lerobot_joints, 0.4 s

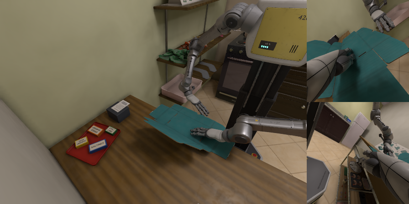R joints -26 50 -22 104 105 -41 -97, 228 -308 783, 11 29 -95, 33 89 31, 40, tips 30 104 101, 29 155 105, 5 166 110, -19 157 105. L joints 44 21 -84 87 56 -30 -14, 476 -103 834, 1 -10 -100, -3 99 -10, 37, tips 32 -109 95, 29 -156 103, 6 -169 105, -18 -158 104. Torso joints 932. Base. Camera 1059 24 1599, -56 -54 -63, -65 75 -7
{"right_j1.pos": -26.1, "right_j2.pos": 49.6, "right_j3.pos": -22.4, "right_j4.pos": 104.3, "right_j5.pos": 104.5, "right_j6.pos": -40.5, "right_j7.pos": -97.1, "right_grip.pos": 38, "right_thumb_x.pos": 30.4, "right_thumb_y.pos": 104.2, "right_thumb_z.pos": 101.0, "right_index_x.pos": 28.7, "right_index_y.pos": 154.7, "right_index_z.pos": 104.8, "right_middle_x.pos": 5.0, "right_middle_y.pos": 165.7, "right_middle_z.pos": 109.9, "right_ring_x.pos": -19.2, "right_ring_y.pos": 156.8, "right_ring_z.pos": 105.2, "left_j1.pos": 43.6, "left_j2.pos": 20.7, "left_j3.pos": -84.2, "left_j4.pos": 86.9, "left_j5.pos": 56.2, "left_j6.pos": -30.3, "left_j7.pos": -14.3, "left_grip.pos": 36, "left_thumb_x.pos": 31.7, "left_thumb_y.pos": -108.9, "left_thumb_z.pos": 95.3, "left_index_x.pos": 29.2, "left_index_y.pos": -155.8, "left_index_z.pos": 103.1, "left_middle_x.pos": 5.8, "left_middle_y.pos": -169.4, "left_middle_z.pos": 105.2, "left_ring_x.pos": -18.5, "left_ring_y.pos": -157.5, "left_ring_z.pos": 103.8, "t1.pos": 932.0, "forward.pos": 0.0, "left.pos": 0.0, "turn_left.pos": 0.0}

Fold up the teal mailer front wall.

{"right_j1.pos": -21.9, "right_j2.pos": 48.9, "right_j3.pos": -23.1, "right_j4.pos": 101.9, "right_j5.pos": 103.9, "right_j6.pos": -41.7, "right_j7.pos": -94.8, "right_grip.pos": 39, "right_thumb_x.pos": 29.9, "right_thumb_y.pos": 104.4, "right_thumb_z.pos": 101.9, "right_index_x.pos": 28.7, "right_index_y.pos": 154.8, "right_index_z.pos": 104.7, "right_middle_x.pos": 5.0, "right_middle_y.pos": 165.6, "right_middle_z.pos": 110.0, "right_ring_x.pos": -19.4, "right_ring_y.pos": 155.9, "right_ring_z.pos": 105.0, "left_j1.pos": 43.5, "left_j2.pos": 19.9, "left_j3.pos": -84.7, "left_j4.pos": 85.2, "left_j5.pos": 56.2, "left_j6.pos": -30.9, "left_j7.pos": -14.5, "left_grip.pos": 39, "left_thumb_x.pos": 30.0, "left_thumb_y.pos": -102.9, "left_thumb_z.pos": 102.8, "left_index_x.pos": 28.3, "left_index_y.pos": -153.9, "left_index_z.pos": 105.6, "left_middle_x.pos": 4.6, "left_middle_y.pos": -165.2, "left_middle_z.pos": 110.8, "left_ring_x.pos": -18.6, "left_ring_y.pos": -156.1, "left_ring_z.pos": 105.4, "t1.pos": 931.1, "forward.pos": 0.0, "left.pos": 0.1, "turn_left.pos": 0.0}
